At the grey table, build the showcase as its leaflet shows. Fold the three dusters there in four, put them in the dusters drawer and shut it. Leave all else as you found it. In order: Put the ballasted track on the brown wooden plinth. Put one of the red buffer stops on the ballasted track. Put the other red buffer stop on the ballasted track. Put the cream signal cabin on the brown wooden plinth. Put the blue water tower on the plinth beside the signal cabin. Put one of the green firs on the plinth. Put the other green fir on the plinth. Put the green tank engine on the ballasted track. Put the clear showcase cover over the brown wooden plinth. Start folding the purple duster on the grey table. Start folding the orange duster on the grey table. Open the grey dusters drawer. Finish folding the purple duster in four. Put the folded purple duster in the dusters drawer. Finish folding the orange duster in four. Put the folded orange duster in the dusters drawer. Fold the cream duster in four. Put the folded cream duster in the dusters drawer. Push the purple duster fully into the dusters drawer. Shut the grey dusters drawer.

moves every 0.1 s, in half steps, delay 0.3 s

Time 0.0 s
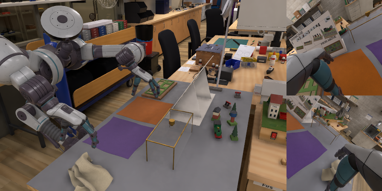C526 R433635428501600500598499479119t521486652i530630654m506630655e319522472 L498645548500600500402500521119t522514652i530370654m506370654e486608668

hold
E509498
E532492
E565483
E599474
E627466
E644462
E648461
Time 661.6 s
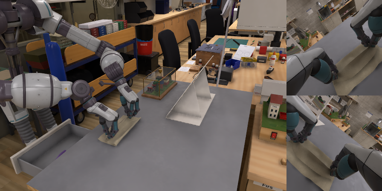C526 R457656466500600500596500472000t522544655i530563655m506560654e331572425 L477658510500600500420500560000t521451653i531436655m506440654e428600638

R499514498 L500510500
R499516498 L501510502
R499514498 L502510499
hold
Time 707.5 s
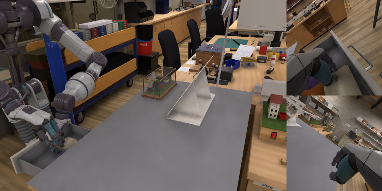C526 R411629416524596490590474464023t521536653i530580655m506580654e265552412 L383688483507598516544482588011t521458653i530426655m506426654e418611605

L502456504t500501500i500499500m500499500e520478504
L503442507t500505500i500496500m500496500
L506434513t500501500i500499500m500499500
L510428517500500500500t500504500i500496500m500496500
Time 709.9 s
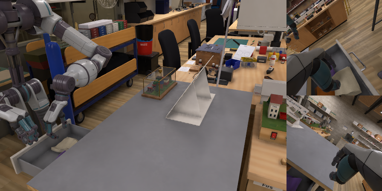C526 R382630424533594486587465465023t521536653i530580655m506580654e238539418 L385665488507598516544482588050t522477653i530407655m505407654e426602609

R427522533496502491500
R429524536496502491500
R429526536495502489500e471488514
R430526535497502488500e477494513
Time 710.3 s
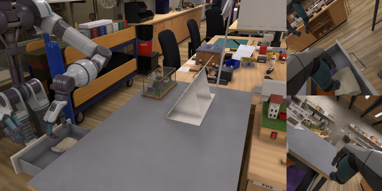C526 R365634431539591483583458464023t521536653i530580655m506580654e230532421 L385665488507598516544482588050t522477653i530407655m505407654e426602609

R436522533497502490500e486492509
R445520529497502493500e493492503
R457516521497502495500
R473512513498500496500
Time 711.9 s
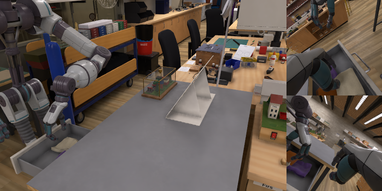C526 R345641441548585478577447465023t521536653i530580655m506580654e225529424 L387666481506599513544486589041t522472653i530411654m506409654e425603605

L510506460493500503500t500497500i500504500m500504500
L509508463492500502500t500499501m500504501
L512514465492500502500t500497500i500503500m500504500
L511518468495500503500t500497500i500503500m500505500
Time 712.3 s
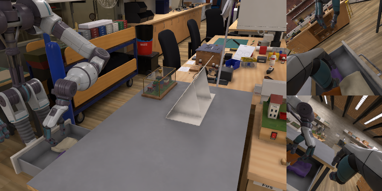C526 R345641441548585478577447465023t521536653i530580655m506580654e225529424 L388666474504600509545490589036t522469653i530414654m506411654e423604600

L514524469495500503500t500497500i500502500m500501500
L515526471495500503500t500492498i500505499m500502499e492506484
L513528472495500503500t499499500i500501500m500502500
L512528474494500501500t500501500i500499500m500501500
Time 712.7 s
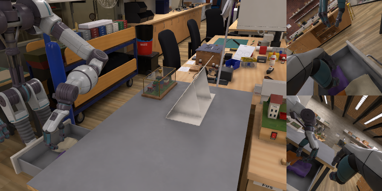C526 R345641441548585478577447465023t521536653i530580655m506580654e225529424 L391670466502600505545495589029t522467653i530418654m506417654e420606596

L509530482494500501500t500497500i500501500m500501500
L506534488t500501501i500499501
L502538495t500501500i500499500
L501542497t500494498i500504499m500503499
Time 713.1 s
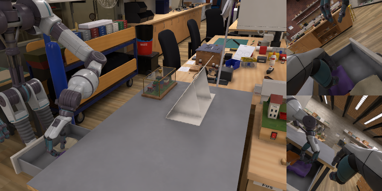C526 R345641441548585478577447465023t521536653i530580655m506580654e225529424 L393676460500600500545499589025t522464653i530419654m506418654e418608593

L500542500t500500501i500501500m500500501
L500536500t500500501i500499500m500499500
L500528500t500496499i500502500m500501500
L500522500t500501500i500501500m500502500
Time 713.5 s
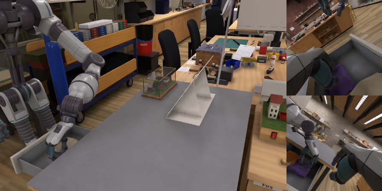C526 R345641441548585478577447465023t521536653i530580655m506580654e225529424 L394684459500600500545500589019t522460652i530421654m506420654e415611592

L500512500
hold
hold
hold
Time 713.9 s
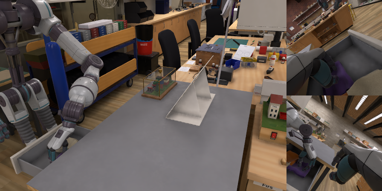C526 R345641441548585478577447465023t521536653i530580655m506580654e225529424 L394689459500600500545500589019t522460653i530422654m506421654e413613592

hold
L500504500
L500510500
L500512500
L500510500
L500508500t500501500
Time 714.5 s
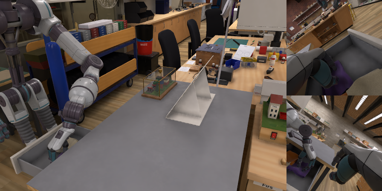C526 R345641441548585478577447465023t521536653i530580655m506580654e225529424 L394690460500600500545500589021t521463653i530421654m506421654e413613592

hold
L500504500
L500504500
hold
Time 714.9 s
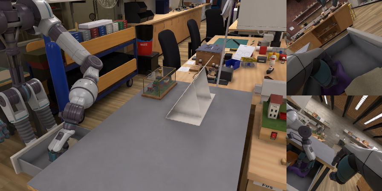C526 R345641441548585478577447465023t521536653i530580655m506580654e225529424 L394692459501600500545500589021t521463653i530422654m506421654e412614591

hold
L499504498
L497504495i500499501
L496504491
L495502489
L494502487
L494504487m500499500
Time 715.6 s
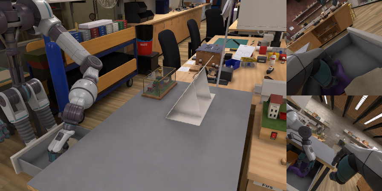C526 R345641441548585478577447465023t521536653i530580655m506580654e225529424 L393692459501600500545500589022t521464653i530421655m506421654e412614590

L494502487t501499500
L495502489
L495502489i501499500
L495504489
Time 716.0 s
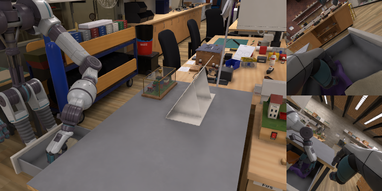C526 R345641441548585478577447465023t521536653i530580655m506580654e225529424 L392692456501600500545500589022t521464653i530421655m506421654e411614588

L495504489
L493502490i500499500
L494502492
hold
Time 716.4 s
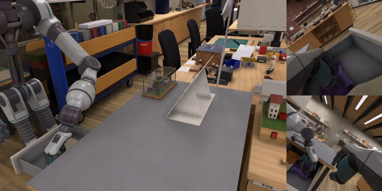C526 R345641441548585478577447465023t521536653i530580655m506580654e225529424 L391692454501600500545500589022t522464653i530421655m506421654e410614586

hold
hold
L500494500i499499500
L499486498t500499500
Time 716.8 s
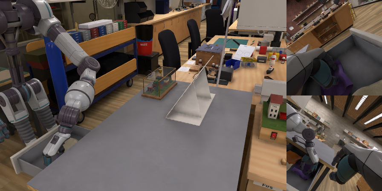C526 R345641441548585478577447465023t521536653i530580655m506580654e225529424 L390692453501600500545500589023t522464653i530421655m506421654e409614585

L501472497
L500460500i500501500
L499446507
L497438517
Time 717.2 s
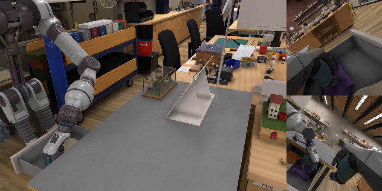C526 R345641441548585478577447465023t521536653i530580655m506580654e225529424 L390689453500600500545500589022t522463653i529420655m506420654e410613585

L500432533
L500434542
L500458533
L500484513
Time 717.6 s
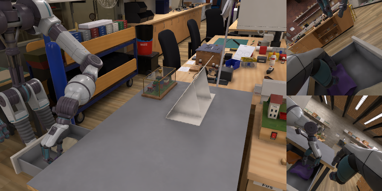C526 R345641441548585478577447465023t521536653i530580655m506580654e225529424 L390675457501600499545500589022t522463653i530421655m506420654e415610590

hold
hold
hold
hold
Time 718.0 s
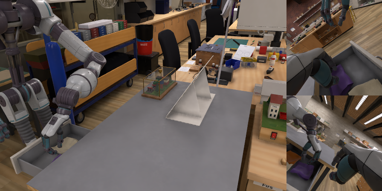C526 R345641441548585478577447465023t521536653i530580655m506580654e225529424 L390671460501600500545500589022t522463653i530421655m506420654e418608594

L501492511t500502500i500499500m500499500
L502482519500498500500i500498500m500498500
L508470530t500503500i500497500e521486530
L509464538501496502500i500498500
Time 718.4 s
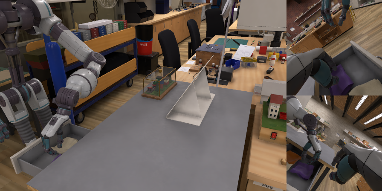C526 R345641441548585478577447465023t521536653i530580655m506580654e225529424 L390671461500600500545500589022t522463653i530421655m506420654e418608594

L512458543t500503500i500497500m500497500
L512456548501496502500t500502500i500499500m500498500
L513456549t500504500i500496500m500496500
L513460551501496502500t500502500i500499500m500499500
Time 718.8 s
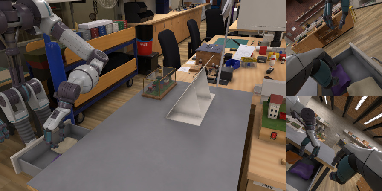C526 R345641441548585478577447465023t521536653i530580655m506580654e225529424 L392662469500600500543500590029t522467653i530417655m506417654e422606602

L518464551501494502500t500504500i500496500m500497500
L521468554502494499500t500501500i500499500m500499500
L523472558502494499500t500503500i500496500m500496500
L523472558501494502500t500501500i500499500m500498500
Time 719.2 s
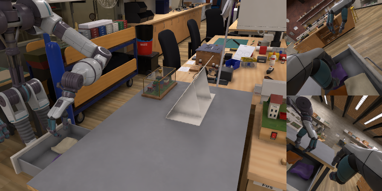C526 R345641441548585478577447465023t521536653i530580655m506580654e225529424 L395654480500600499540501592035t521470653i530414655m506414654e426603613

L523474558501492502500t500504500i500497500m500496500e513480560
L523474558500492500500t500502500i500499500m500499500
L525474557502494499500t500504500i500497500m500497500
L523476558503494501500t500501500i500499500m500499500
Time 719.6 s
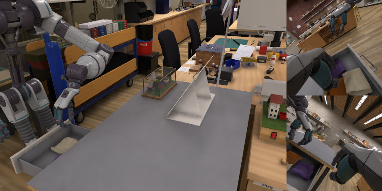C526 R345641441548585478577447465023t521536653i530580655m506580654e225529424 L400648492500600500535500594041t521472653i530411655m505411654e429600625

L523476553501494502500t500503500i500497500m500497500
L521478550500494500500t500501500i500499500m500499500
L517482541500494500500t500503500i500497500m500498500
L512486530
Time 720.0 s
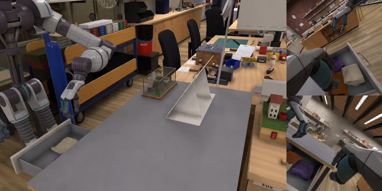C526 R345641441548585478577447465023t521536653i530580655m506580654e225529424 L404644502500600500531500595045t521474653i530410655m505409654e430596637

L505492515
hold
hold
R495508509498500496500 L504500505502498499500
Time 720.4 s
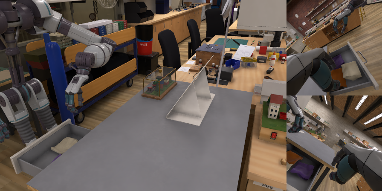C526 R345641441548585478577447465023t521536653i530580655m506580654e225529424 L407641508500600499529501596050t521477653i530407655m505407654e431594644

R490514520497502495500 L506496513500496500500t500501500i500499500m500498500
R482524531496502491500 L509494518500494500500
R477528540494502487500 L509492523500494500500
R472534549493502486500 L510490526500492500500t501503500i500498500m500498500
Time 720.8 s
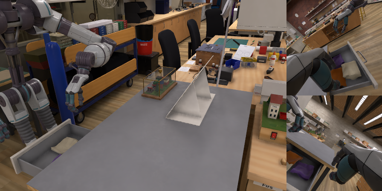C526 R344642444550583477576445465023t521536653i530580655m506580654e226531423 L408640510500600500527500596051t521477653i530406655m505406654e431594645

R473536551493502486500i500501500m500501501 L513490527500492500500t501502500m500499500
R471538551493502486500 L513490527500490500500t500503500i500497500m500497500
R471538551493502486500 L513490527500490500500t500501500i500499500m500499500
R471540551493502486500 L514490529502490499500t500503500i500497500m500497500
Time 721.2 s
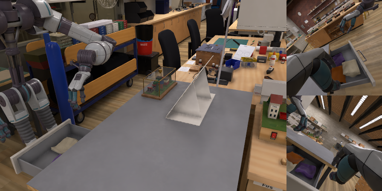C526 R339648452557578473570437467024t521536653i530580655m506580654e232541420 L410638514500600500522500598054t521479653i530405655m505404654e430592651

R473538551493502486500t500499500 L512488530502492499500t500502500i500499500m500499500
R476538551493502486500 L512488530501492502500t500504500i500496500m501497500
R481538553493502486500 L513490527501492502500t500501500i500499500m501499500
R493540554494502487500 L513490527500492500500t500503500i500497500m500497500
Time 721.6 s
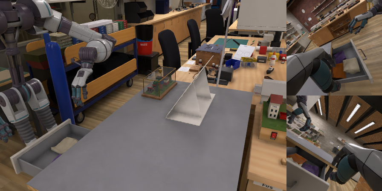C526 R334655462565569469562428469025t521535653i530581655m506581655e240556419 L412636520500600500516500599059t521482653i530402655m505402654e429591658

R503540554493502490500i500501500m500501500e546590513 L514490529500490500500t500501500i500499500m500499500
R510538553493500490500e548588517 L512490530500490500500t500504500i500497500m500497500e496482533
R512538554495500489500 L512492530500490500500t500501500i500499500m500499500
R515536555495500489500 L514488529500492500500t500503500i500497500m500497500
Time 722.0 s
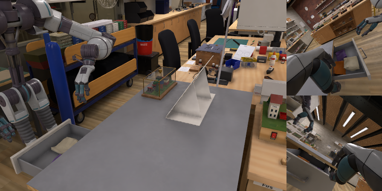C526 R332664474571561464554420473026t521535653i530581655m506581655e248574421 L415634527500600500508500600064t521484653i530400655m506399654e428589664

R516538557496500491500t500499500e515580537 L512492530500490500500t500501500i500499500m500499500
R516538557496500491500e503578543 L512492530502490499500t500504500i500497500m500497500
R512538554496500491500e496574546 L512490530502490499500t500501500i500499500m500499500
R518536551495500489500e498568547 L512490530500492500500t500503500i500496500m500496500
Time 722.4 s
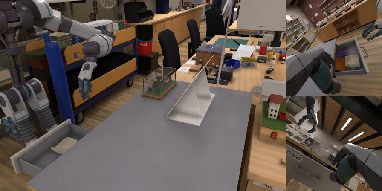C526 R335670484575554463548416476027t521535653i530582655m506582655e255592427 L418632532500600500502500600069t521487653i530397655m506397654e427585671

R526534545496500491500e494562547 L511490528500492500500t500501500i500499500m500499500
R534530535e503548539 L510490526500492500500t500503500i500497500m500497500
R536528525 L510496526501492502500t500502500i500499500m500499500
R538518515 L511492519500492500500t500503500i500498500m500498500
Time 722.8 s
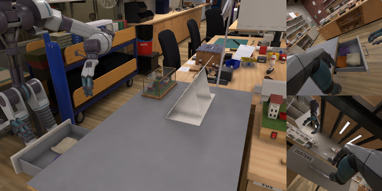C526 R339677495579547460542412478027t521534653i530582655m506582655e255606437 L420629538500600500496500600074t521489653i530394655m506394654e425583677

R527516509 L507496514
R516508506 L503498507500498500500
Li500499500m500499500
hold
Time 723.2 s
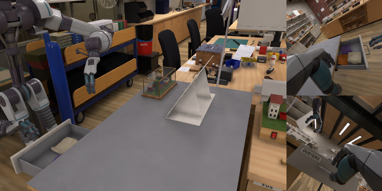C526 R346682499579547460542412479027t521534653i530582655m506582655e258612441 L422629542500600500491500600079t521492653i530393655m506393654e423581682

hold
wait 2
R502502499499500498500t501501500i500499500
R504506498497500495500
R507508497497500493500
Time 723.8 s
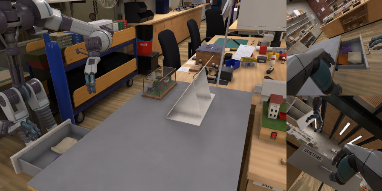C526 R347682499579547461542412478027t521534653i530582655m506582655e258613441 L422628543500600500491500600080t521492653i530392655m506392654e423580682

R509510496495500494500m500499500
R511510495494500492500
R513512494496500491500e500516513
R513510494497500493500t500501500i500499500
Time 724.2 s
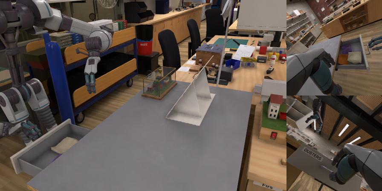C526 R348684498581543459538410481026t522535653i530581655m506582655e259614443 L422628543500600500491500600080t521492653i530392655m506392654e423580682

R512510492497500495500t500502500m500499500
R513508494497500495500t500503499i500498499m500498499
R511508495497500495500t500501500i500499500e494510512
R509506496m500499500
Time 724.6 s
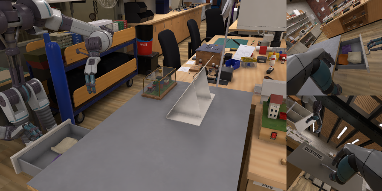C526 R351686496583537458533407484024t522536653i530580655m506580655e260617445 L422628543500600500491500600080t521492653i530392655m506392654e423581682

R506504495499500498500
hold
R502502499
L500500500
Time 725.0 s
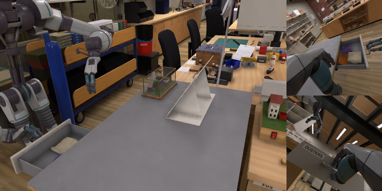C526 R353687495584534458531406485022t522537653i530579655m506579655e259619447 L422628543500600500491500600080t521492653i530392655m506392654e423581682

hold
Rt500502500i500498500m500498500
Rt500505500i500495500m500495500
Rm500495500
Rt500505500i500495500m500494500
Rt500504500i500495500m500494500
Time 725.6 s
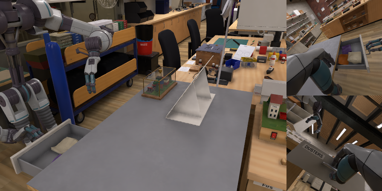C526 R353687495584534458531406485018t522538653i530578655m506577655e260619447 L422628543500600500491500600080t521492653i530392655m506392654e423581682

Rt500504500i500495500m500494500
Rt499504500i500495500m500494500
Rt499500500i500494500m500500499
Rt500506498i500496498m500497498
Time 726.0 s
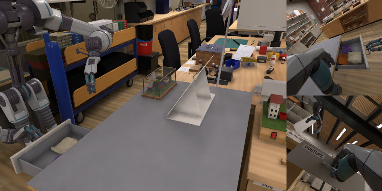C526 R353687495584534458531406485008t522543653i530572655m506571655e260619447 L422628543500600500491500600080t521492653i530392655m506392654e423581682

Rt502516494i500490495m500494496
Rt503526490i499485493m501490496
Rt503527489i499483493m501489495
hold
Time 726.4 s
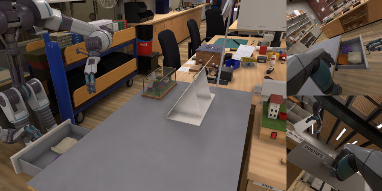C526 R353687495584534458531406485005t522545653i530569655m506570655e260619447 L422628543500600500491500600080t521492653i530392655m506392654e423581682

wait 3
R498498501
R502498499
R507498497
R514498493499500498500
R523500489
R527498487
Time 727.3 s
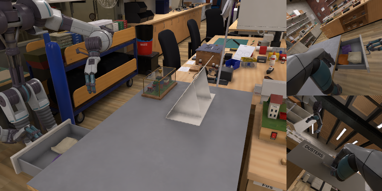C526 R354687495584534458531406485001t522546653i529568654m506568654e260619447 L422628543500600500491500600080t521492653i530392655m506392654e423581682

R531494485499500498500
R536496483
R545496478i500490496m500499500
R551496476
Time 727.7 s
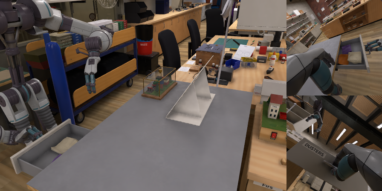C526 R358687493584533458530406485000t521549652i529561652m506560650e262619446 L422628542500600500491500600080t521492653i530392655m506392654e423581682

R551496476499500498500t500496502i500507503m499506504
R551496476i500504503m499504504
R549498477499500498500t501504499i500504501m500503502
R548500475t503518494i500497498m500499499
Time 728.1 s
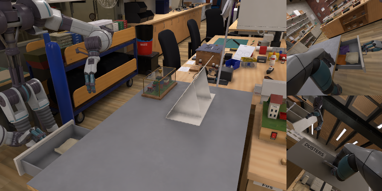C526 R365687489585532458529405486000t521549652i530561652m506560651e265619446 L422628543500600500491500600080t521492653i530392655m506392654e423581682

R550500474t504528489i500492495m500496497
R551500476499500498500
R552500475
R552498475
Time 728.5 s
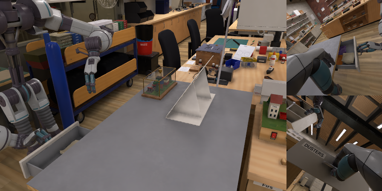C526 R375687484585530458527405487000t520548652i530560651m506560651e269620446 L422628543500600500491500600080t521492653i530392655m506392654e423581682

R551498476500502500500m501498499
R549498477
R551498476499500498500
R552498475
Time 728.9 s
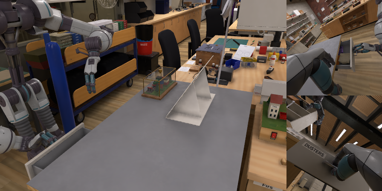C526 R383687480586529457526404487000t520549652i530560651m506559651e273621446 L422628543500600500491500600080t521492653i530392655m506392654e423581682

R552498475i499491497
R551498476500500500500
R549498477499500498500
R545498478t505525490i499491496m500497499
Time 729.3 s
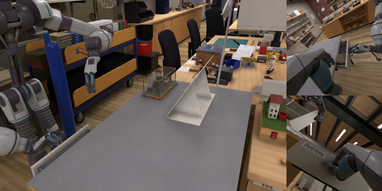C526 R392687476586528457525404488000t520549652i530560651m507560651e277621446 L422628543500600500491500600080t521492653i530392655m506392654e423581682

R540498481
R536498483
R531498485
R525498488499500498500
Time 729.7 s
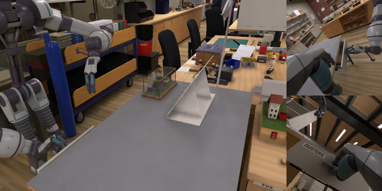C526 R400687472586526457524404489000t519548652i529559651m506559651e282622447 L422628543500600500491500600080t521492653i530392655m506392654e423581682

R520498491
R516498492
R513498494
hold
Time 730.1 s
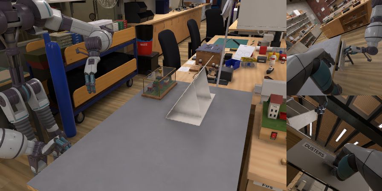C526 R405687469587526457523403489000t519548652i529559651m506559651e284623447 L422628543500600500491500600080t521492653i530392655m506392654e423581682

R507498497
hold
hold
R509498496499502498500
